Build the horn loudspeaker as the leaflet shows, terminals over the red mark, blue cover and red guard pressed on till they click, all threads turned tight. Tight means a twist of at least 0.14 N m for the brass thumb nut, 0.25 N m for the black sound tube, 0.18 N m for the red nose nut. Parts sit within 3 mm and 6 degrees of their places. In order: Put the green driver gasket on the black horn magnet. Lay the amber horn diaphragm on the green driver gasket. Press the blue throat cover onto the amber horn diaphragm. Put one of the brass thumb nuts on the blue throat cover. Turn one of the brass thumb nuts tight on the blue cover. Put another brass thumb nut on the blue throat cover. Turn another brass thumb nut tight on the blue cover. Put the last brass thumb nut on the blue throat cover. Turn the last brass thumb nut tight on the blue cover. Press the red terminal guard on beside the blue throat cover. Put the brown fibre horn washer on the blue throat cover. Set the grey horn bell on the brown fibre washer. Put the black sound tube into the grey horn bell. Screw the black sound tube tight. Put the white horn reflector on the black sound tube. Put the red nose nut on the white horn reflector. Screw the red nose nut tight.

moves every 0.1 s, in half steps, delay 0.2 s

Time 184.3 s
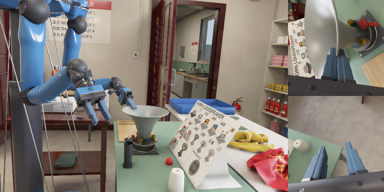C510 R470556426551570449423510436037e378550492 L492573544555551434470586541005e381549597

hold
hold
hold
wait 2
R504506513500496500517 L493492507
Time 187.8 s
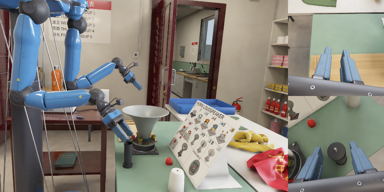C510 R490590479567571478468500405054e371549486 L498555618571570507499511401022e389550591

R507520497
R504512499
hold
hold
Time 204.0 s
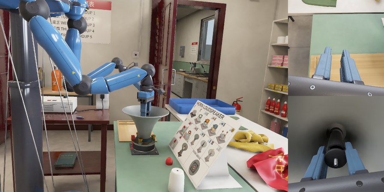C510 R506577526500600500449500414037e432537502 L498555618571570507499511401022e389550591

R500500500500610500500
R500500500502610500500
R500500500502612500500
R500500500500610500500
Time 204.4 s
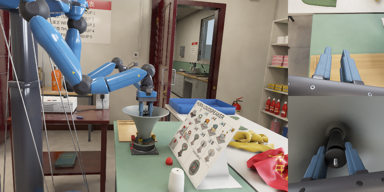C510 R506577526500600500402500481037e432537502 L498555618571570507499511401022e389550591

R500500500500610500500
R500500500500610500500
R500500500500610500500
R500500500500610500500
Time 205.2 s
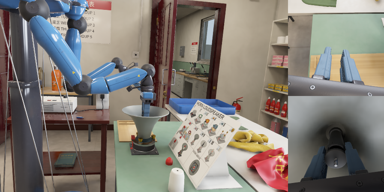C510 R506578526500600500491500600037e433537502 L498555618571570507499511401022e389550591

R500500500500610500500
R500500500500610500500
R500500500500610500500
R500500500500610500500
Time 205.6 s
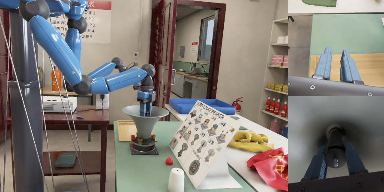C510 R506578526500600500568500573037e433537502 L498555618571570507499511401022e389550591

R498500500500610500500
R498500500500610500500
R500500500500610500500
R500500500500610500500
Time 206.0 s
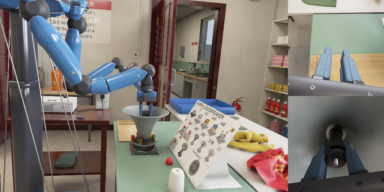C510 R506578526500600500600500499037e432537502 L498555618571570507499511401022e389550591

R500500500500610500500
R500500500500604500506
R500500500500564500500
R500498500500522500500
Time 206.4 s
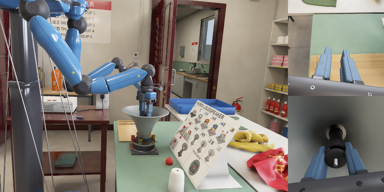C510 R506578526500600500567500426037e432537502 L498555618571570507499511401022e389550591

hold
hold
hold
R498500500500454500500
R500500500500408500500
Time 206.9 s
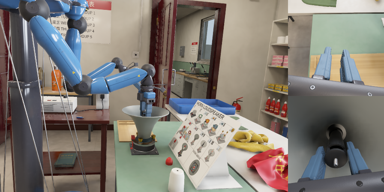C510 R507578526500600500551500414043e433537502 L498555618571570507499511401022e389550591

R500500500500392500500
R500500500500390500500
R498500500500390500500
R500500500500390500500
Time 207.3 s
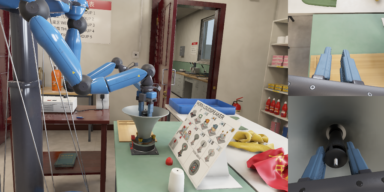C510 R507578526500600500589500454043e432537502 L498555618571570507499511401022e389550591

R500500500500388500500
R500498500500390500500
R500498500500390500500
R500500500500390500500
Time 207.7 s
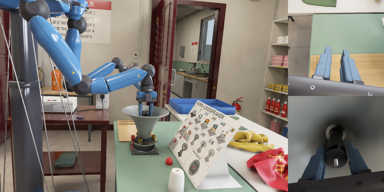C510 R506578526500600500594500535043e432537502 L498555618571570507499511401022e389550591

R500500500500390500500
R498500500500390500500
R498500500500390500500
R500500500500390500500
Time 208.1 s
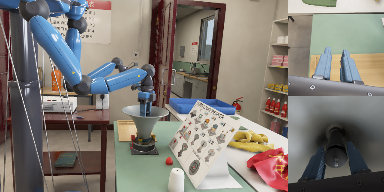C510 R507578526500600500527500596043e432537502 L498555618571570507499511401022e389550591

R500498500500390500500
R500498500500390500500
R500500500498390500500
R500500500498390500500
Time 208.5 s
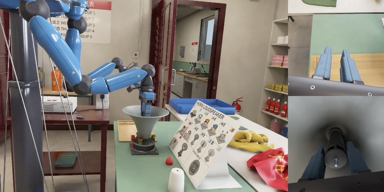C510 R506578526500600500455499590043e432537502 L498555618571570507499511401022e389550591

R500498500500390500500
R500498500500390500500
R500500500500390500500
R498500500500390500500
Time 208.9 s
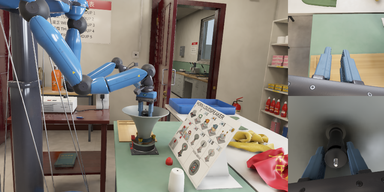C510 R506578526500600500404500527043e433537502 L498555618571570507499511401022e389550591

R498500500500390500500
R500500500500390500500
R500500500500392500500
R500498500500390500500
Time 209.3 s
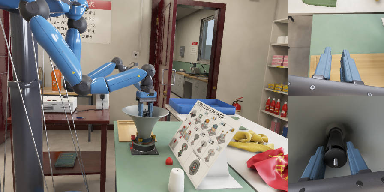C510 R506578526500600500416500446043e432537502 L498555618571570507499511401022e389550591

R500498500500390500500
R500500500500398498500
R500500500500436498500
R500500500500478500500
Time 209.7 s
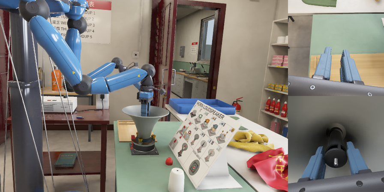C510 R506578526500600500493500400043e432537502 L498555618571570507499511401022e389550591

hold
R498500500500500500492
hold
hold
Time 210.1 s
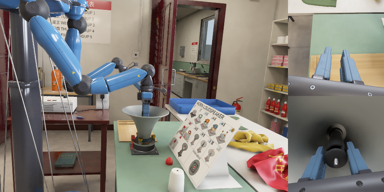C510 R506578526500600500511500401043e432537502 L498555618571570507499511401022e389550591

hold
hold
hold
R500500500500508500500
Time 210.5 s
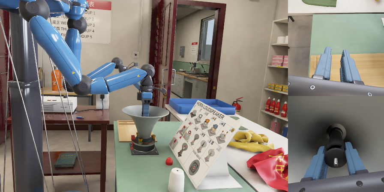C510 R506578526500600500512500401037e432537502 L498555618571570507499511401022e389550591

R500500500500548500500
R500500500500588500500
R500500500500606500500
R500500500500610500500
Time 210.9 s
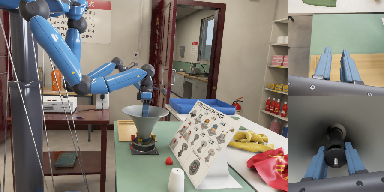C510 R506578526500600500496500400037e432537502 L498555618571570507499511401022e389550591

R500500500502610500500
R500500498502610500500
R500500498500610500500
R500500498500610500500
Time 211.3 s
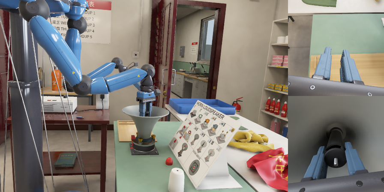C510 R506578526500600500424500434037e432537502 L498555618571570507499511401022e389550591

R500500498500610500500
R500500498500612500500
R498500498500612500500
R498500500500610500500
